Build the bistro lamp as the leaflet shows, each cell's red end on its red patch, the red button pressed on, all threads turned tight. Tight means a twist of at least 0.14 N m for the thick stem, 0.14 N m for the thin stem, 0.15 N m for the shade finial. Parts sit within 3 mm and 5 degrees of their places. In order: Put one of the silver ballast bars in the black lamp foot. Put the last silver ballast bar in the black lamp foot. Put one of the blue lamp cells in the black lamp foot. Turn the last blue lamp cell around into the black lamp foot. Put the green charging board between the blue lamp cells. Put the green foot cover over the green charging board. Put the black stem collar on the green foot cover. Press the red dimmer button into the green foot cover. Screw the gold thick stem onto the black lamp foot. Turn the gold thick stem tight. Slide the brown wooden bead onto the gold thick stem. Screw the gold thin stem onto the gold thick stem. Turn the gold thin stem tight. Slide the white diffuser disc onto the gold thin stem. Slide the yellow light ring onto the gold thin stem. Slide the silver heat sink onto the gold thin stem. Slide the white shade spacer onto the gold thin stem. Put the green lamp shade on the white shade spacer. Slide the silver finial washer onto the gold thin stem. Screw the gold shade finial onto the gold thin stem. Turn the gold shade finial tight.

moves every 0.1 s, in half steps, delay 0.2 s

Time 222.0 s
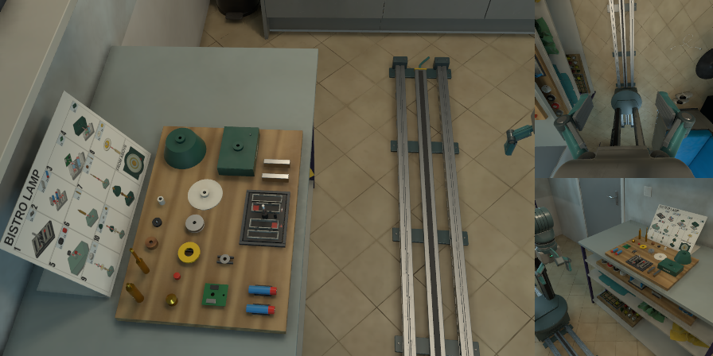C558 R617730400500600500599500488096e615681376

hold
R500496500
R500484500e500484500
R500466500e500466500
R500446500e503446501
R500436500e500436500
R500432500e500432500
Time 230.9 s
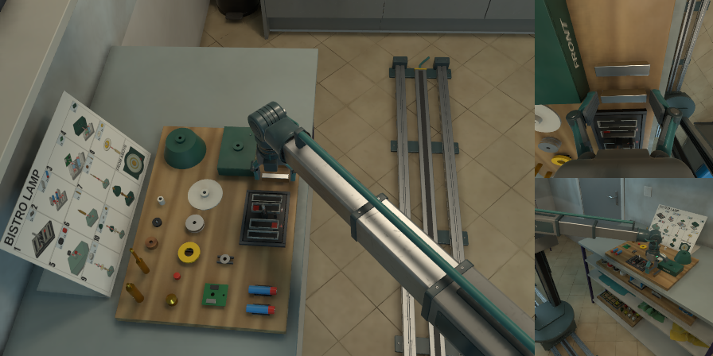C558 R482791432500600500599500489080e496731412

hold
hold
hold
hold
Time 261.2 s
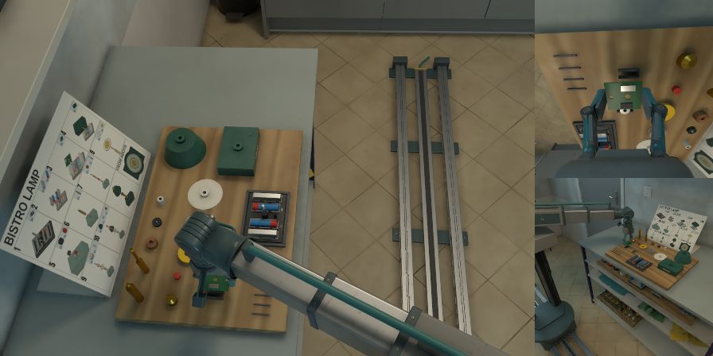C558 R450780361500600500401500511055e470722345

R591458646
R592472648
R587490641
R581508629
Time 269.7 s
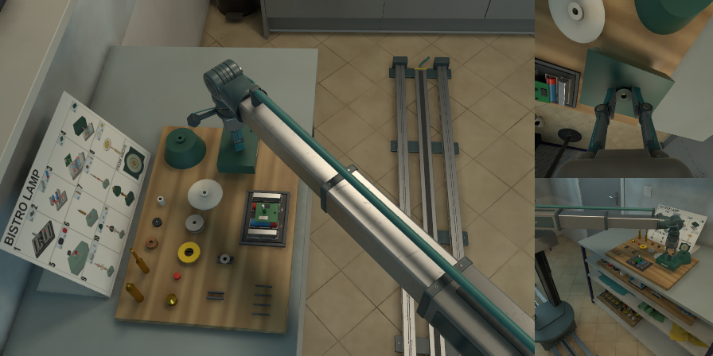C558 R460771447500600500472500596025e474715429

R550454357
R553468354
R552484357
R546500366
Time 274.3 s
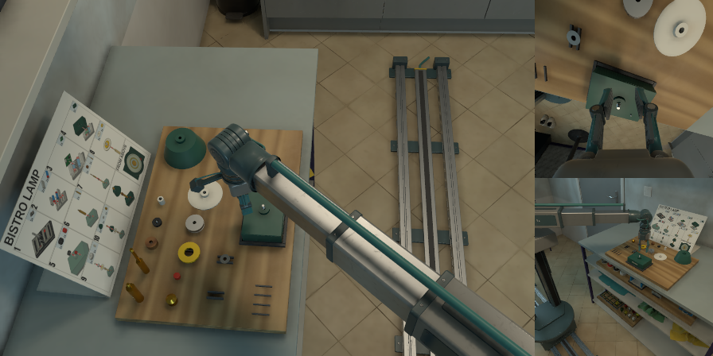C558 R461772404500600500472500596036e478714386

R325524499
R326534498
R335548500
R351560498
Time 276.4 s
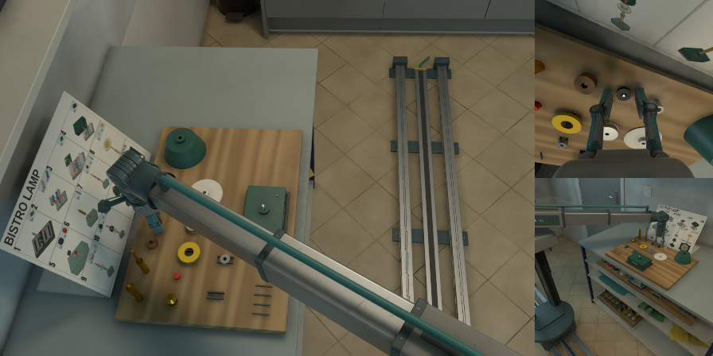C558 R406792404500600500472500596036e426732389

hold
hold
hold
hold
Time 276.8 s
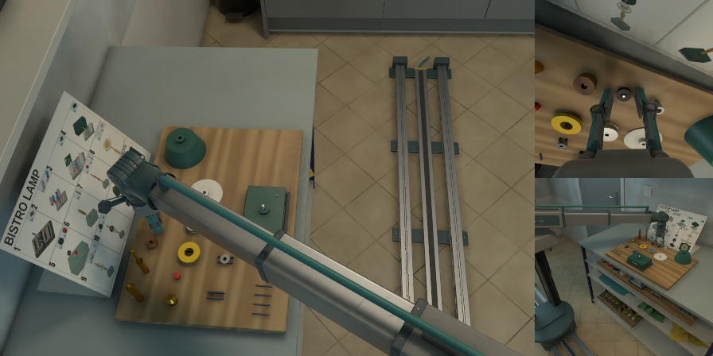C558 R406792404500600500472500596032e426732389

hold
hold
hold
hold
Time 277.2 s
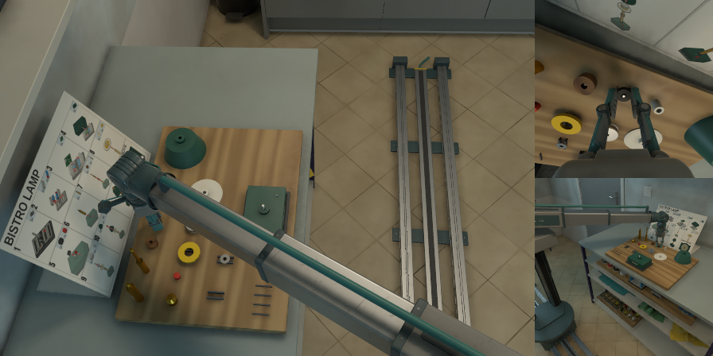C558 R406792404500600500472500596021e426732389

hold
R500488500
R503472501
R519444499
R543420499
R583412501
R619416501
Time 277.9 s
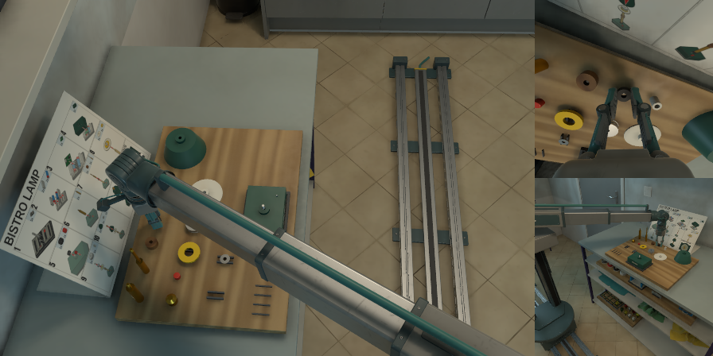C558 R406788404500600500472500596021e426729389

R646430501
R660444499
R664454499
R670464500
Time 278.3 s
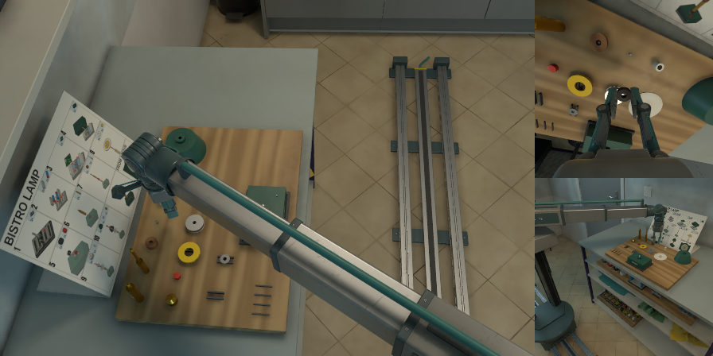C558 R422775404500600500472500596021e442717388

R670474500
R670484500
R661498501
R644512501
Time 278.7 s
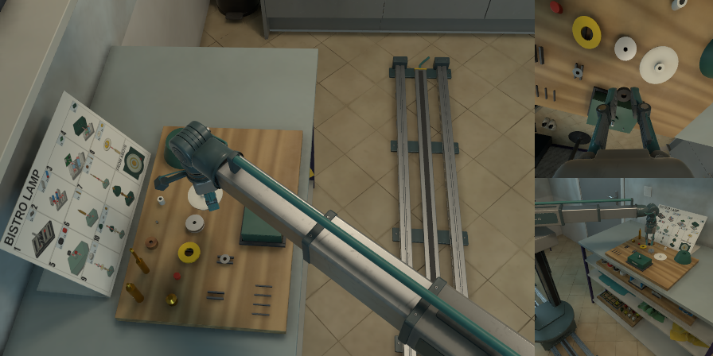C558 R449769403500600500472500596021e467711386

R600528501
R558538499
R524534500
hold
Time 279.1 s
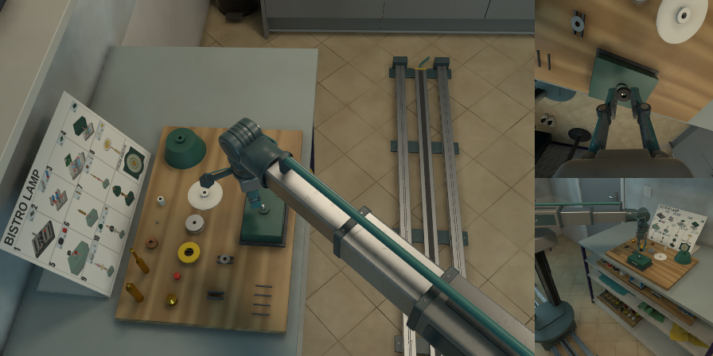C558 R472769403500600500472500596021e489712385

R503510501
hold
hold
hold
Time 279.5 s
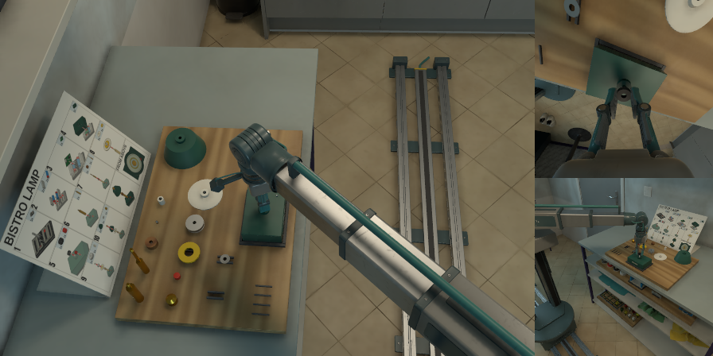C558 R475774404500600500472500596021e491716385

hold
R500502500
R500504500
R500508500
R500510500
R500512500
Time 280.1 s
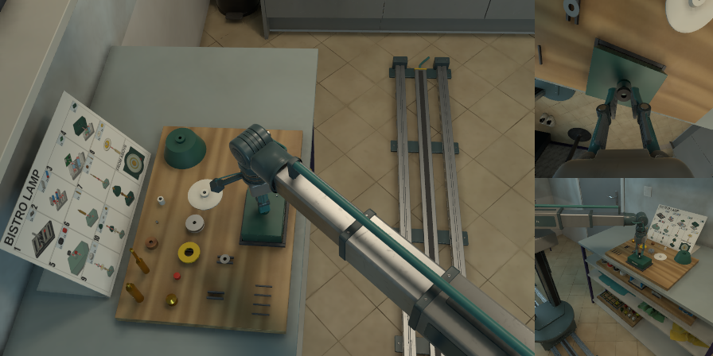C558 R475774403500600500472500596021e491716385

R500512500
R500512500
R500512500
R500512500
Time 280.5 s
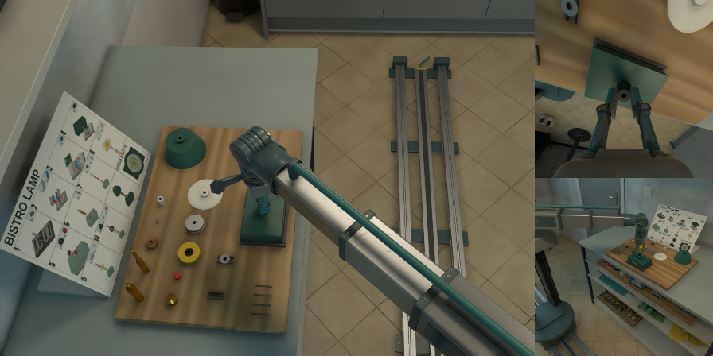C558 R475776403500600500472500596021e491717385

R500514500
R500512500
R500510500
R500506500500500500512
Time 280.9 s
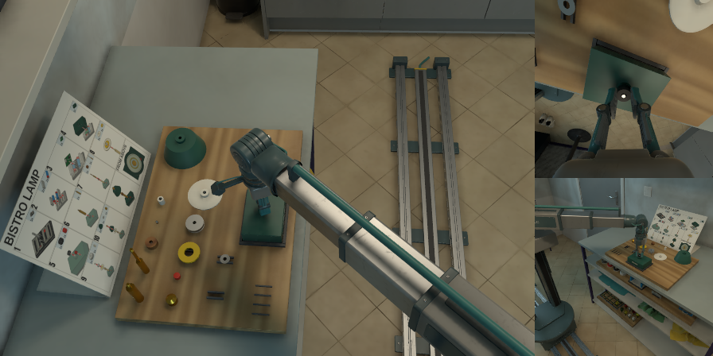C558 R475778404500600500472500596021e491719385

hold
hold
hold
hold
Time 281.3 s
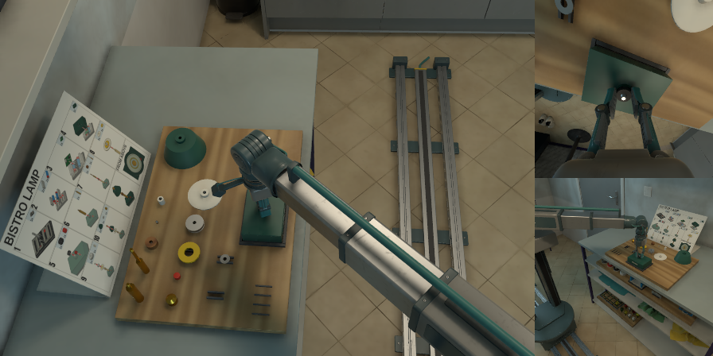C558 R475779404500600500472500596029e491720385

hold
R495478496500502500500
R484456487500502500496
R452444465500504500500
R418448440500506500500
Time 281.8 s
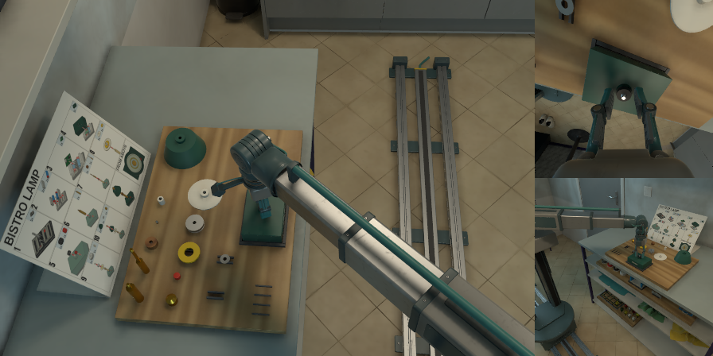C558 R475778403500600500472500596034e491720385

R388464422500508500500
R370482410500510500500
R364502404500510500500
R361516404500510500500
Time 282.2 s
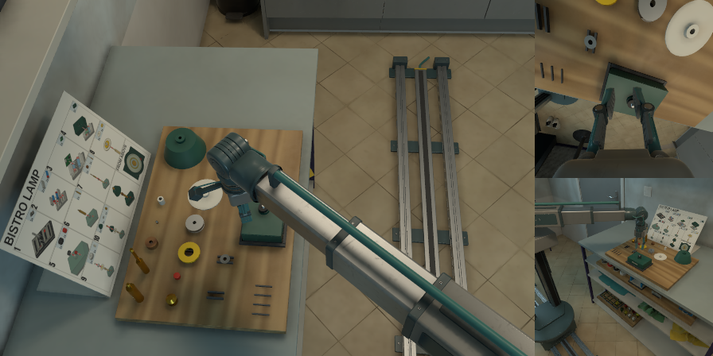C558 R462770394500600500475500597029e482713378

R363528403498508501500
R365540406498508501500
R373554410498508501500
R387566420500508500500
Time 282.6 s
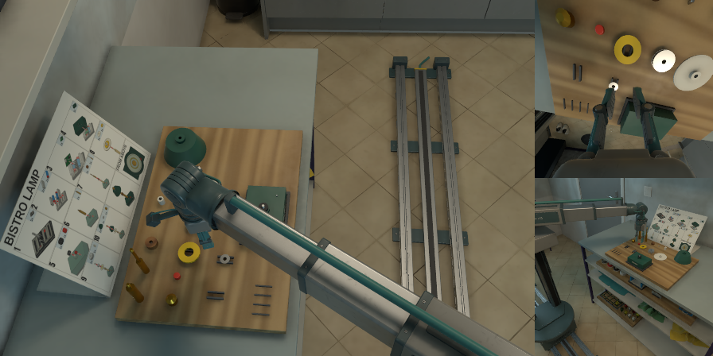C558 R440772379500600500480500598029e462714366

R419570442
R453568467
R481548486499502503500
R494528495
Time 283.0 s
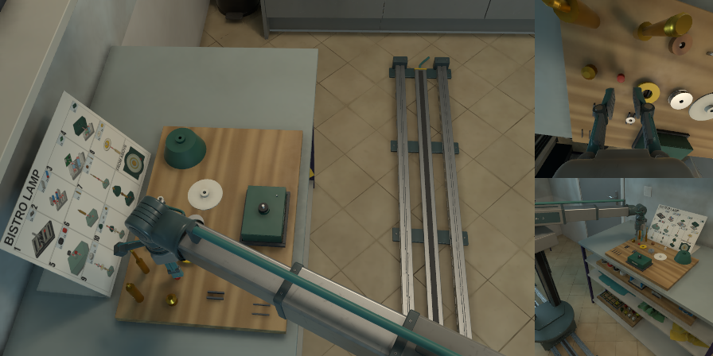C558 R423782368501600500484500599029e445722355

hold
hold
R500500500500500500500
hold
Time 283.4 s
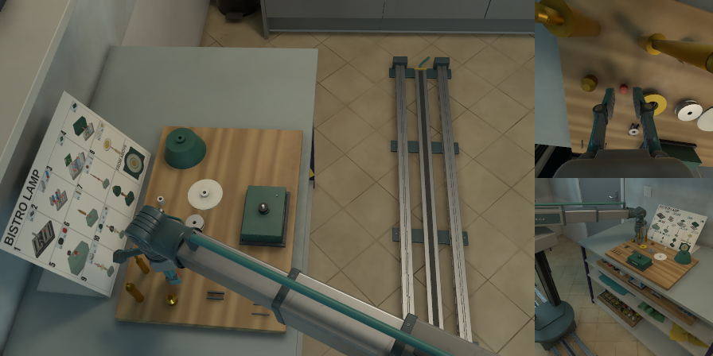C558 R422787367500600500485500599029e443728354

hold
R500514500
R500526500
R500530500
R500522500
R500512500
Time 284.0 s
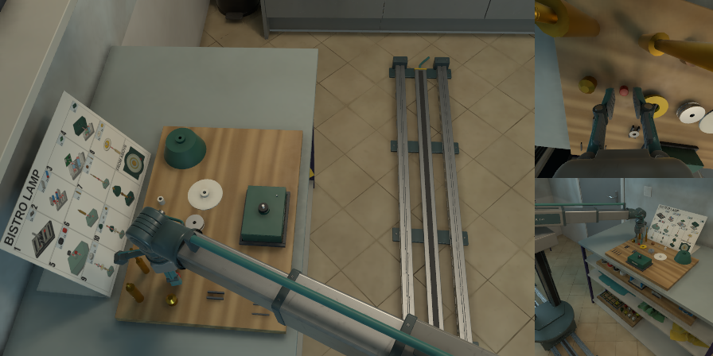C558 R422789367500600500485500599029e443729354

R500506500
hold
R500502500500500500478
hold
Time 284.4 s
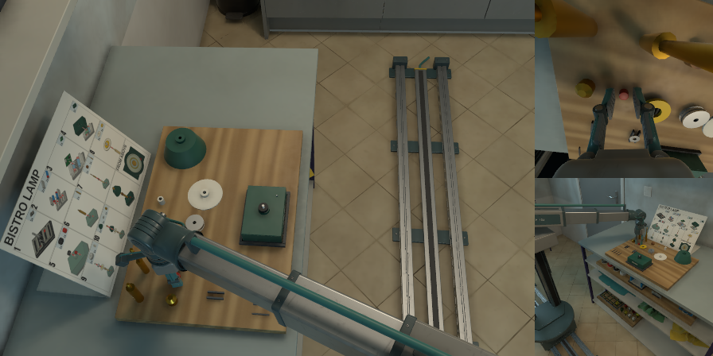C558 R422792367500600500485500599030e443731354

hold
hold
hold
hold
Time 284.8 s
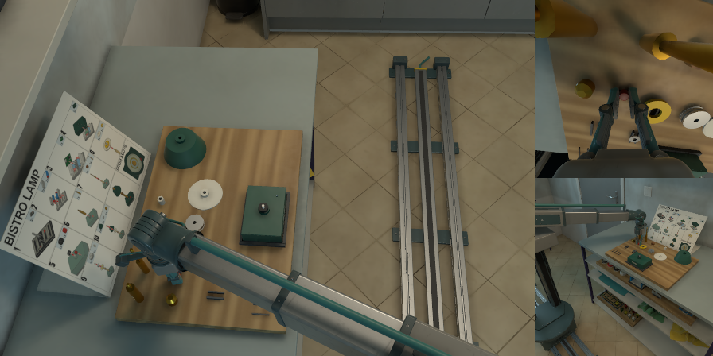C558 R422792367500600500485500599015e443732354

hold
hold
R500486500
R501472502
R514448510
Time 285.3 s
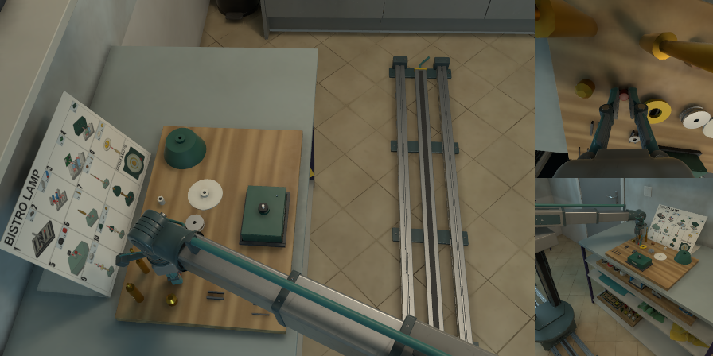C558 R422792367500600500485500599015e443732354

R533432523
R562426547
R590432567
R609444585
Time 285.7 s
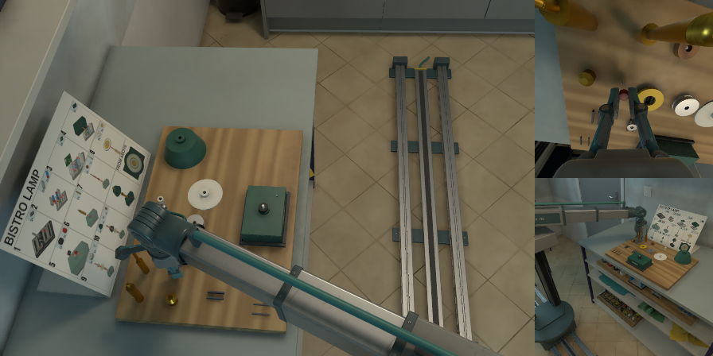C558 R424784369500600500485500599015e445726355

R621454591
R626464595
R627472597
R627478597
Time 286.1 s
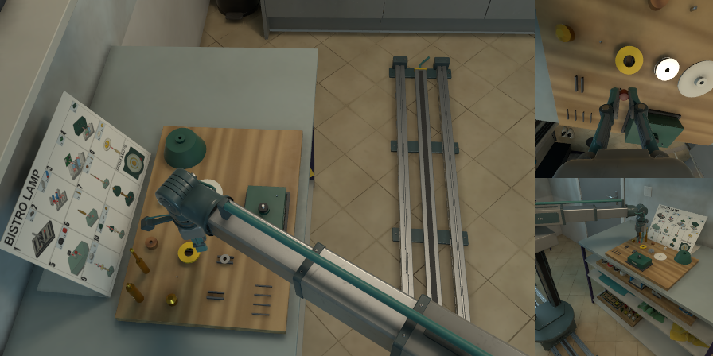C558 R441775381499600500485500599015e459717365

R627484597
R627490597
R627496597
R617508589
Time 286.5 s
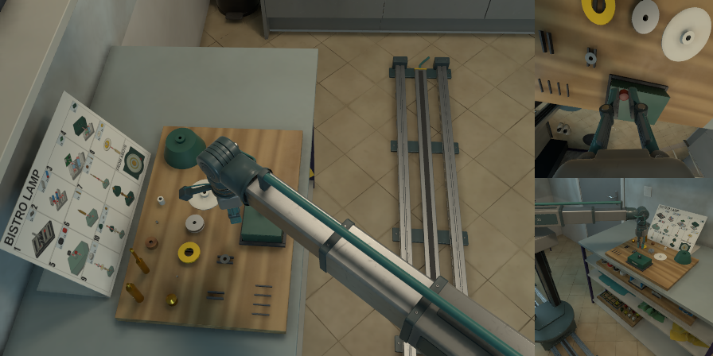C558 R462771397499600500485500599015e477714378

R602520578
R571534553
R540540530
R518532512
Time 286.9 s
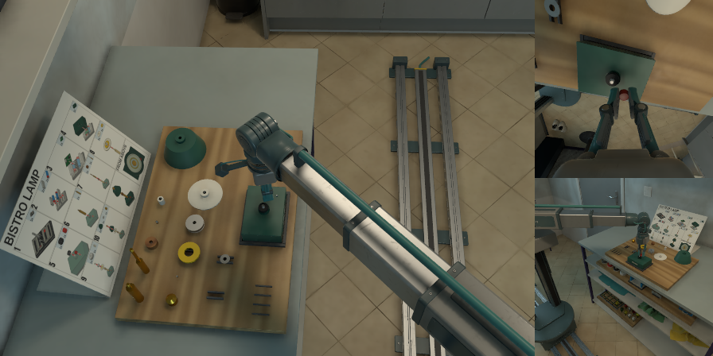C558 R480773410499600500485500599015e494714390

R505520504
hold
hold
hold
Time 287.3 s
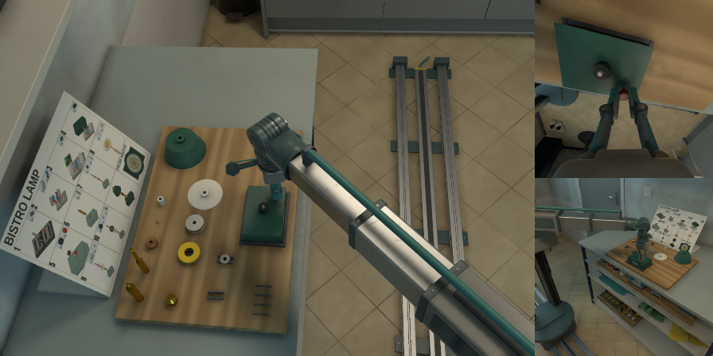C558 R483777413500600500485500599015e499719393

hold
R500502500
R500504500
R500508500
R500510500
R500512500
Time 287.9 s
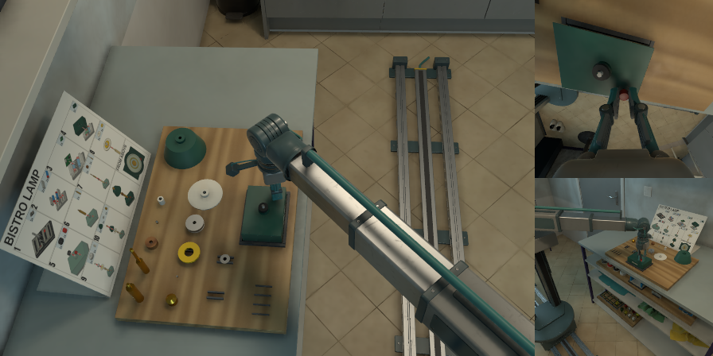C558 R483778413500600500485500599015e498719393

R500514500
R500512500
hold
hold
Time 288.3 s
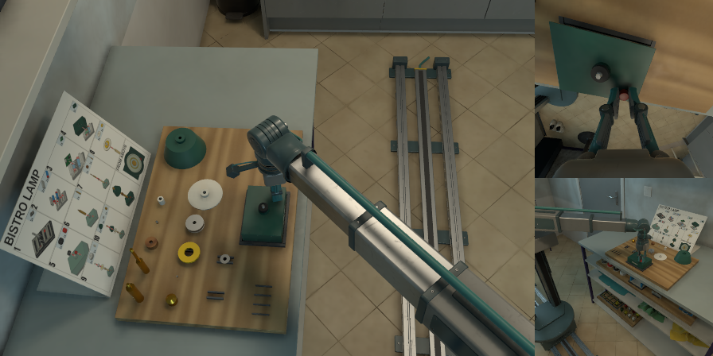C558 R483780413500600500485500599015e498721393

hold
R500504500
R500506500
R500510500
R500512500
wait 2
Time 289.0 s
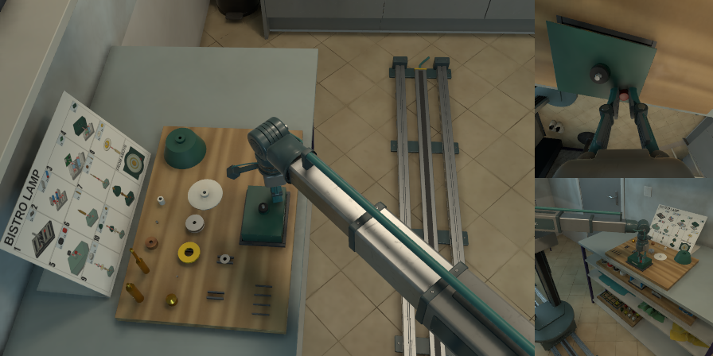C558 R483781413500600500485500599015e498722393

R500506500
R500502500500500500512
R500500500
hold
hold
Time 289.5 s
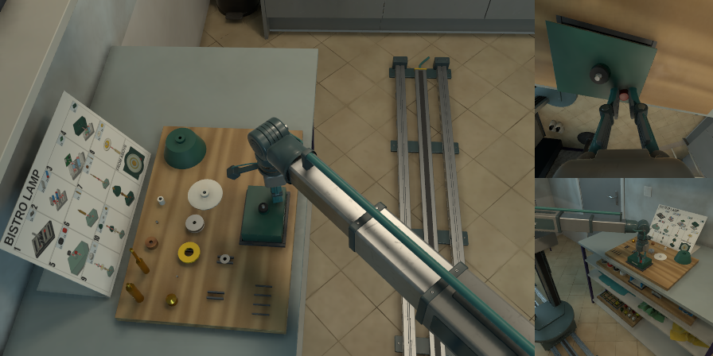C558 R483781413500600500485500599015e498722393

hold
hold
R496476498500498500500
R486450490500494500507
R458426471500484500500
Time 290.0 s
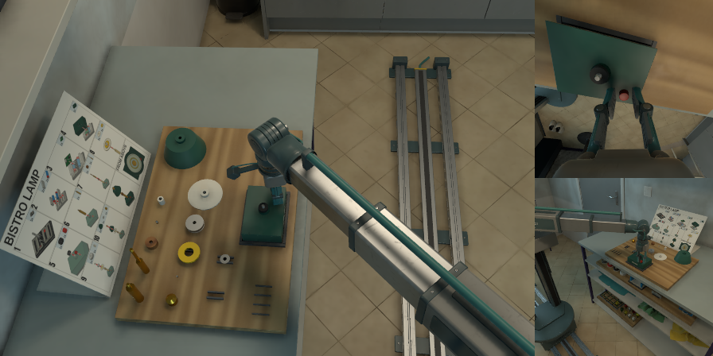C558 R483781413500600500485500599027e499722393

R428416448499476498500
R400422428499470498500
R381434415500466500500
R373450407500466500500
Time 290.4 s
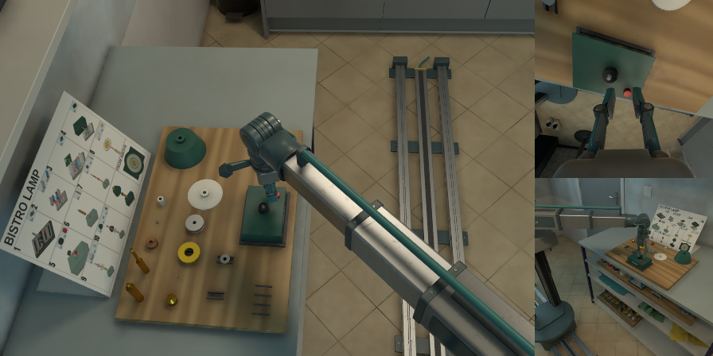C558 R478772409500600500478500598032e494714390

R368460404500464500500
R365470403500464500500
R364476402498462501500
R364482402498462501500
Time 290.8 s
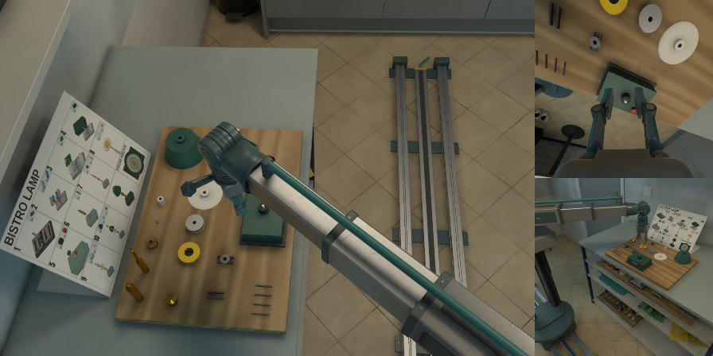C558 R459762395500600500461500592034e477706378

R364486402498462501500
R362492401500462500500
R362496401500464500500
R363502400500464500500
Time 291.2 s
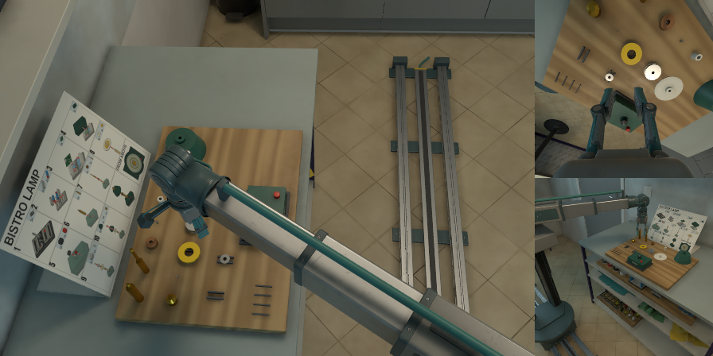C558 R437759380500600500443500582034e457703365

R365508403498466501500
R374518409498468501500
R390528421498472501500
R423536444
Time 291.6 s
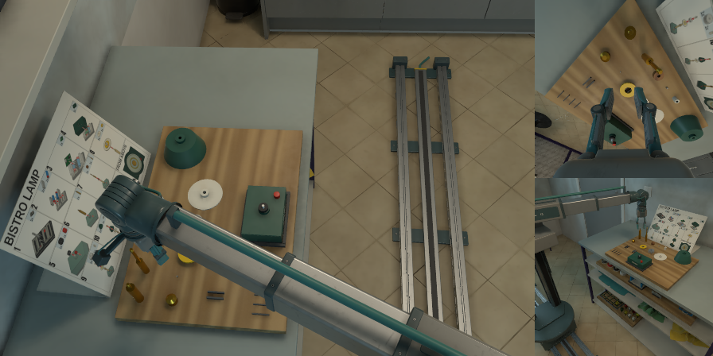C558 R415759365501600500428500569034e437702352

R456540467
R483532485
R494522495
hold
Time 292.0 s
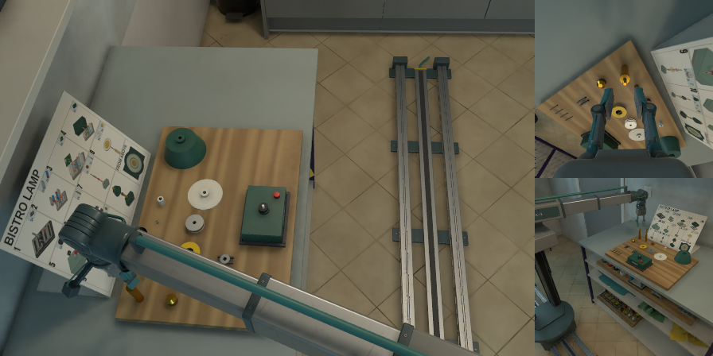C558 R401764354500600500420500560034e423707344

hold
hold
hold
R501526502
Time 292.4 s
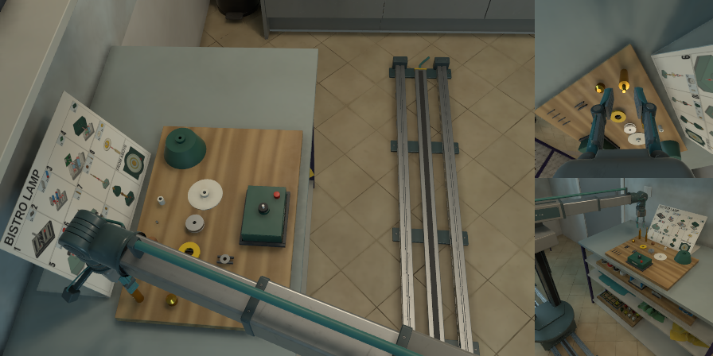C558 R400766354500600500420500560034e423709343

R500554500
R500576500
R500580500
R500562500
R500540500
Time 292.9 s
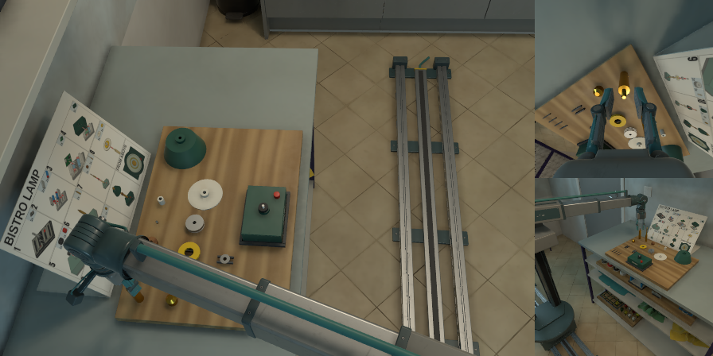C558 R400773354500600500420500560034e423715343

hold
hold
hold
R500500500500498500476
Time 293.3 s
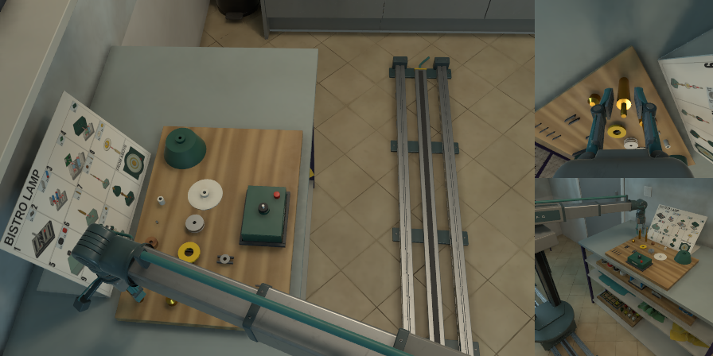C558 R400781354500600500420500560034e423722343

hold
hold
hold
hold
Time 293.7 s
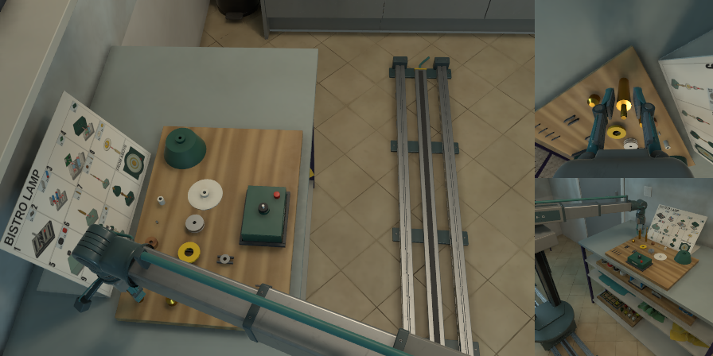C558 R400781354500600500419500559025e423722343

hold
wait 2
R500488500
R501472502
R508448504500496500500
